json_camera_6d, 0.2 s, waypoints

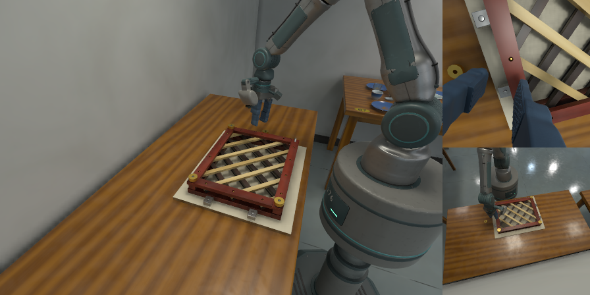R 140 -104 996, -9 86 50, -79 25 -57, 38. Base. Camera 576, 2 -83 -56
{"arm": {"position": [0.140, -0.104, 0.996], "rotation": [0.613, 0.442, -0.655, -0.785, 0.251, -0.566], "gripper": 0.038}, "base": [0.000, 0.000, 0.000]}

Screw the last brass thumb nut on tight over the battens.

{"arm": {"position": [0.180, -0.120, 1.037], "rotation": [0.935, 0.203, -0.290, -0.352, 0.435, -0.829], "gripper": 0.038}, "base": [0.000, 0.001, 0.000]}
